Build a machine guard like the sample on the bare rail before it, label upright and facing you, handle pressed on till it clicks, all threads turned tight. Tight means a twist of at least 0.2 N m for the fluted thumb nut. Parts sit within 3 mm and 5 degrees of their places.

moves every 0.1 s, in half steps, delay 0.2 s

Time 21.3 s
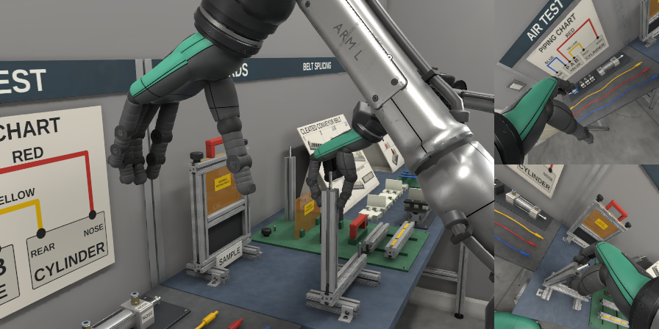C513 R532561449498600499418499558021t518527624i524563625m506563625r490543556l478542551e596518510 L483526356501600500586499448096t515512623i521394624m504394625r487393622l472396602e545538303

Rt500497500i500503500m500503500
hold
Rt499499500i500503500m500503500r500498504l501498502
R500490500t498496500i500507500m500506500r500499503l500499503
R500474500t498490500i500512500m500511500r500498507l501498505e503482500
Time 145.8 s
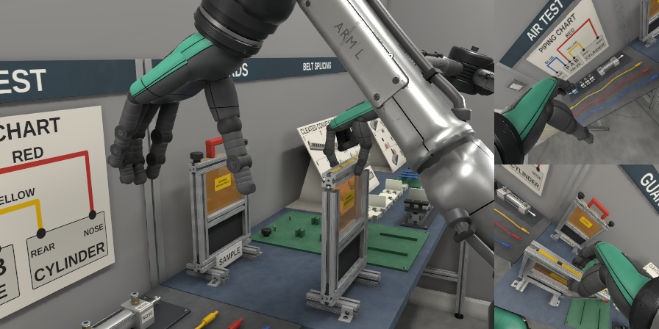C513 R542551469498600499414499550020t515523624i523558626m506558626r490542556l478541551e621507522 L483526356501600500586499448096t515512623i521394624m504394625r487393622l472396602e546537303

hold
Rt500508499i500496499m500496499
R500498500t501500500i500499500m500499500
Rt500499500i500501500m500501500
Rt500499500i499502500m500502500
Rt500499500i500502500m500502500
Rt500498500i500503500m500503500
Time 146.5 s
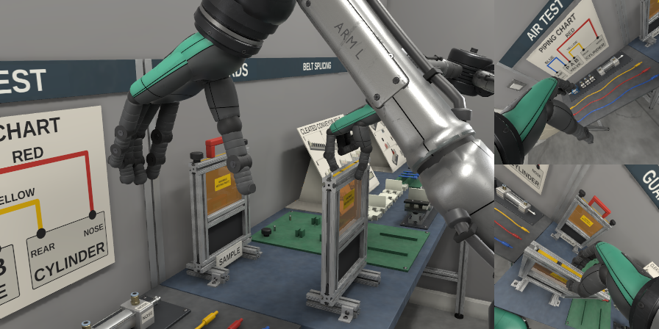C513 R542553469498600499414499550024t515521625i524559626m506559626r490542556l478541551e621508523 L483526356501600500586499448096t515512623i521394624m504394625r487393622l472396602e546537303

Rt500493499i500512499m500512499r500500503l500499503
Rt500495499i500512499m500512499r500499504
Rt500499500i500509500r501497505l501498506
Rt500503500r500499505l501499503
Rt500498500i500506500m500506500r500500504l500500503
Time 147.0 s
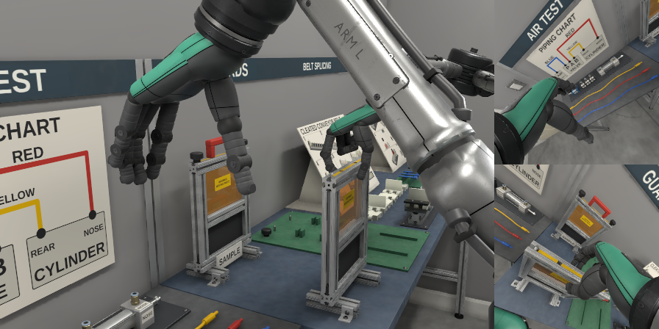C513 R543553469498600499414499550039t515515624i524570625m506570625r490542559l478541553e621508523 L483526356501600500586499448096t515512623i521394624m504394625r487393622l472396602e546537303

Rt500498500r500501503l500500502
Rt500498500r500500502
Rr500500502l501500502
R500498500
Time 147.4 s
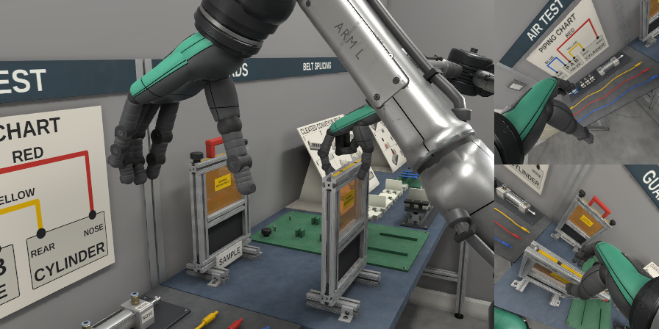C513 R543553469498600499414499550047t515515624i524577625m506577625r490540564l478540557e621508523 L483526356501600500586499448096t515512623i521394624m504394625r487393622l472396602e546537303

hold
R500490500
R500476500
R502454501500498500500e505480494
R502434504500494500500e514474496
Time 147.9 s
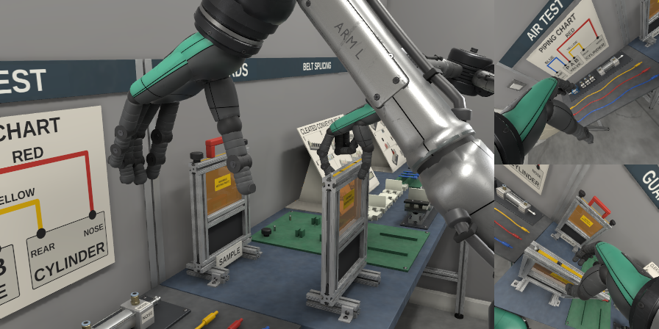C513 R542552469498600499414499550048t515515624i524578625m506578625r490540566l479540559e621507522 L483526356501600500586499448096t515512623i521394624m504394625r487393622l472396602e546537303

R508430522500488500500e530484504
R517442552500482500500e559504519
R527476581500478500500e583526528
R533514596500480500500e596546531
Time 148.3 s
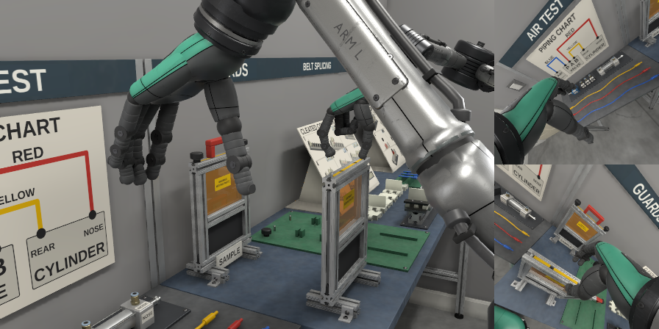C513 R543541470499600499412499547048t515515624i524578625m506578625r490540566l479540559e623504522 L483526356501600500586499448096t515512623i521394624m504394625r487393622l472396602e546537303

R535544600501482498500e598552525
R534554599501484498500
R533554596502484501500
R535556597500486500500
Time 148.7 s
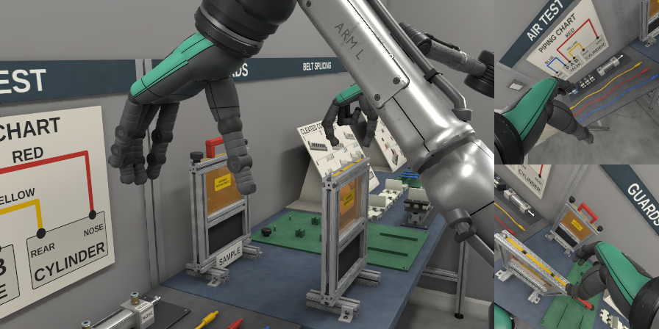C513 R549541488499600499406499535048t515515624i524578625m506578625r490540566l479540559e641511528 L483526357501600500586499448096t515512623i521394624m504394625r487393622l472396602e546537303

R535554597501486498500
R534554599501486498500
R532554597500484500500
R532554597500484500500
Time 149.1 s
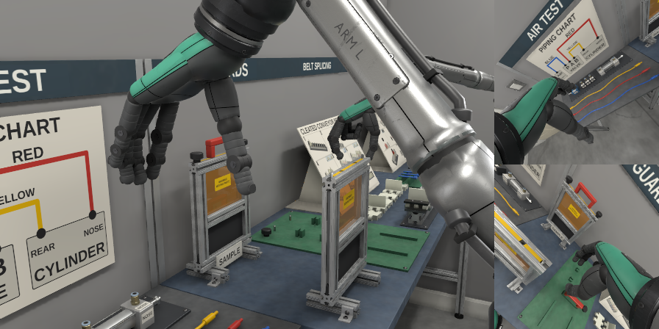C513 R555552507499600499403499525048t515515624i524578625m506578625r490540566l479540559e659521528 L483526356501600500586499448096t515512623i521394624m504394625r487393622l472396602e546537303

R532554597500484500500
R534554599503484500500
R534554599503484500500
R532552597500484500500
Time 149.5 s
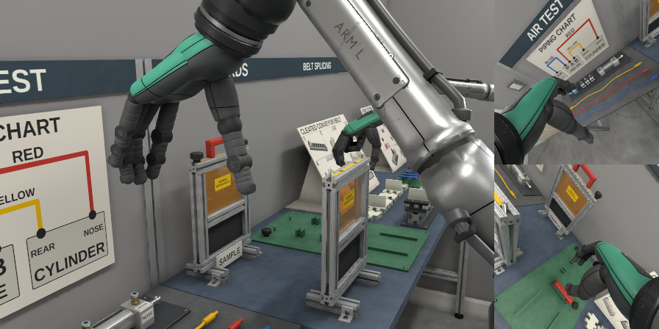C513 R562563527499600499401500514048t515515624i524578625m506578625r490540566l479540559e670525526 L483526356501600500586499448096t515512623i521394624m504394625r487393622l472396602e546537303

R532556595500484500500
R532562592500484500500
R527572581500484500500
R520584565500484500500
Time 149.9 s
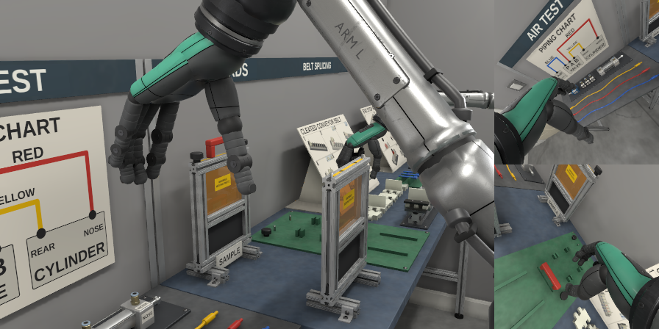C513 R568574547500600499400500503048t515515624i524578625m506578625r490540566l479540559e673527525 L483526356501600500586499448096t515512623i521394624m504394625r487393622l472396602e546537303

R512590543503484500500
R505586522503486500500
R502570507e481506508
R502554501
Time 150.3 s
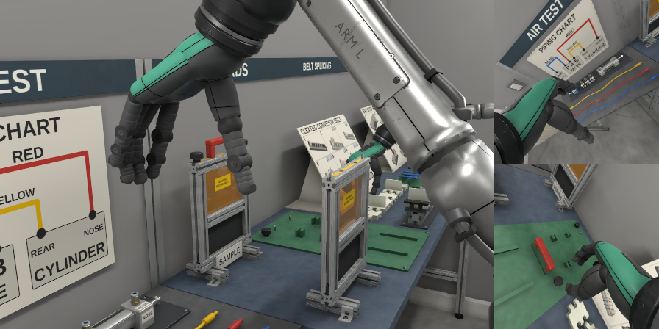C513 R573590560500600499400500492048t515515624i524578625m506578625r490540566l479540559e669530526 L483526356501600500586499448096t515512623i521394624m504394625r487393622l472396602e546537303

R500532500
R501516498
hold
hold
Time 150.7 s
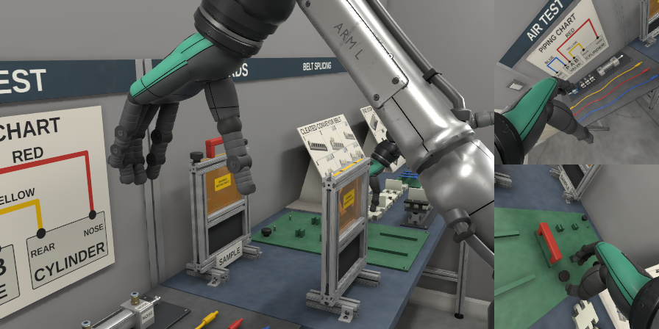C513 R573602561500600499401500489048t515515624i524578625m506578625r490540566l479540559e666531527 L483526356501600500586499448096t515512623i521394624m504394625r487393622l472396602e546537303

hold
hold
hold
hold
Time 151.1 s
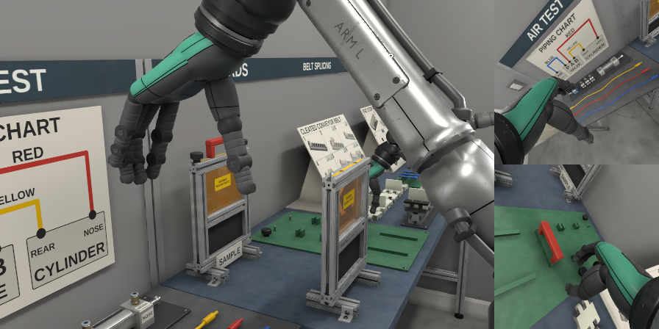C513 R573603561500600500401500489048t515515624i524578625m506578625r490540566l479540559e666531527 L483526356501600500586499448096t515512623i521394624m504394625r487393622l472396602e546537303

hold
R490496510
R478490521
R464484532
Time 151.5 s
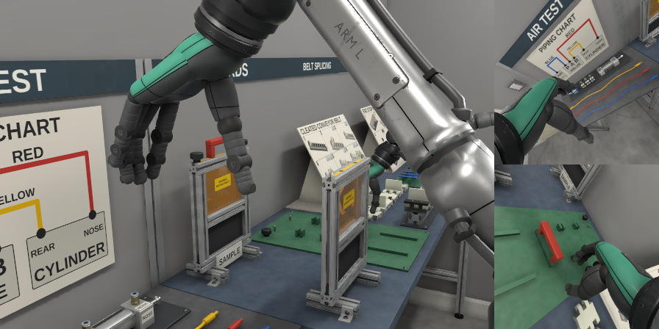C513 R573603561500600500401500489048t515515624i524578625m506578625r490540566l479540559e666531527 L483526356501600500586499448096t515512623i521394624m504394625r487393622l472396602e546537303

R456482542
R447478550
R446480554
R454496545
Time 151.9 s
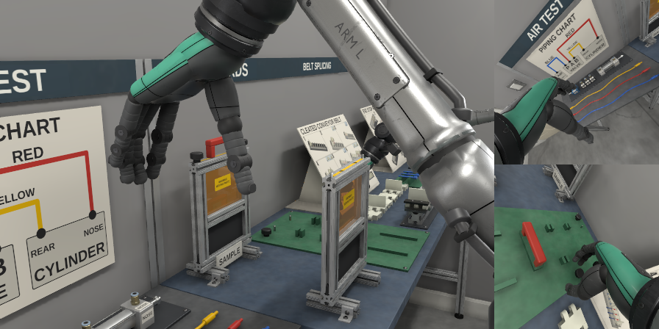C513 R566600568500600499401500489048t515515624i524578625m506578625r490540566l479540559e658531529 L483526356501600500586499448096t515512623i521394624m504394625r487393622l472396602e546537303

R469518529
R486532514
R496530505502500501500e486504499
R502520501e496500499
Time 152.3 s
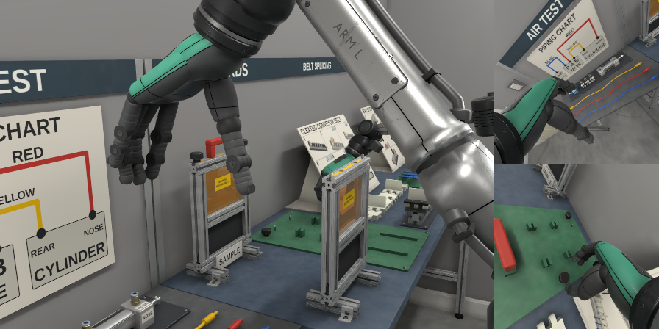C513 R558600576500600499401500489048t515515624i524578625m506578625r490540566l479540559e644534530 L483526356501600500586499448096t515512623i521394624m504394625r487393622l472396602e546537303

R500506500
hold
hold
hold
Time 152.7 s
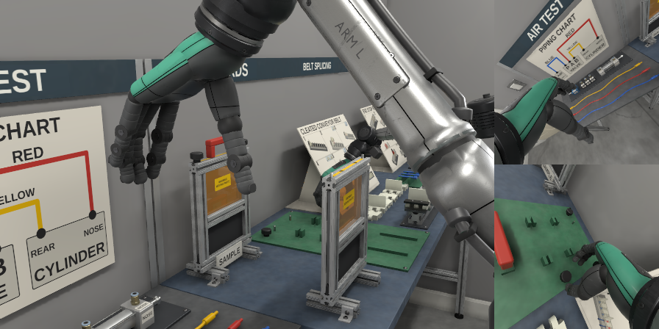C513 R558604577500600500401500489048t515515624i524578625m506578625r490540566l479540559e642534529 L483526356501600500586499448096t515512623i521394624m504394625r487393622l472396602e546537303

R500502500500496500500t500505500i500495500m500495500
R503508500500492500500
R503524500501490498500t500505500i500495500m500495500
R503536500t500504500i500496500m500495500
R501540498i500496500m500495500
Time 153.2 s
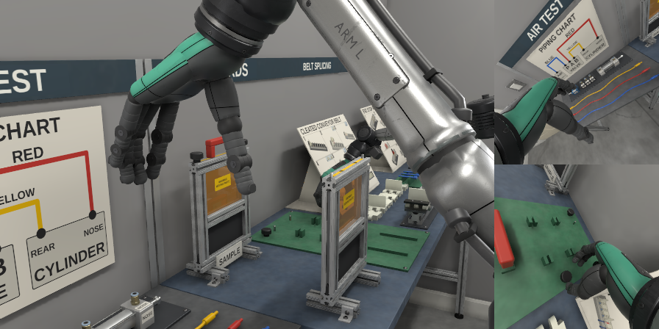C513 R558604576500600500401500486041t515518624i524575625m506575625r490540566l479540559e641535529 L483526356501600500586499448096t515512623i521394624m504394625r487393622l472396602e546537303

R498532499t500503500i500496500m500495500
R500518500t500503500i500496500m500495500
Rt500504500i500496500m500495500
Ri500496500m500495500
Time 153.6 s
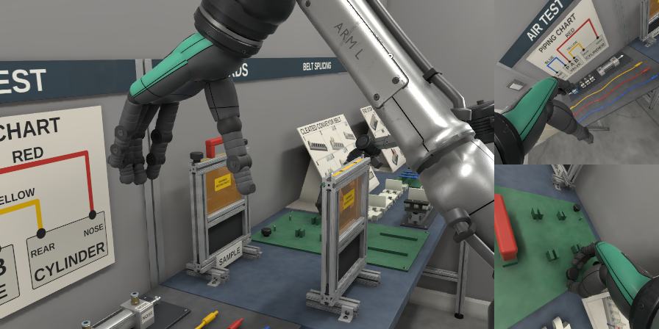C513 R558611576501600500401501484032t515522624i524570625m506569625r490540566l479540559e638538529 L483526356501600500586499448096t515512623i521394624m504394625r487393622l472396602e546537303

Rt500504500i500495500m500495500
Rt500504500i500495500m500495500
Rt500504500i500495500m500495500
Rt500499500i500499500m500495500
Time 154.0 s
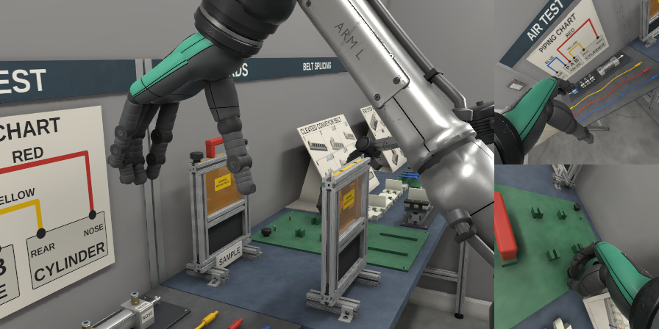C513 R558612576500600500401500484023t515526624i524565625m506562625r490540566l479540559e638539529 L483526356501600500586499448096t515512623i521394624m504394625r487393622l472396602e546537303

R502494501t500503499i500498499m500499499
R502478501t500509498i499497499m500498498r500500498l500500499
R502456501500494500500t501512498i499496499m500498498r500500497l500500497
R500438500500484500500t501508498r500500497
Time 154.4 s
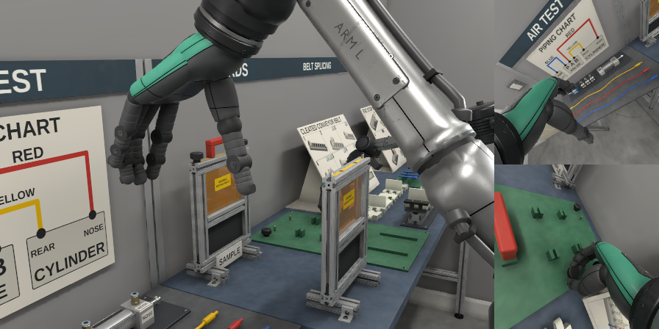C513 R558611576501600501401501484020t515526624i524563625m506559625r490540566l479540559e638539529 L483526356501600500586499448096t515512623i521394624m504394625r487393622l472396602e546537303

R500422500502474501500i499495499m500496499r500500497l501500498
R498410499500466500500r500500497l501501498
R500402497500462500500t501508498l501501498e468466498
R500400497500460500500t501509498i500494498m499496498r500500497l500500498e454462497
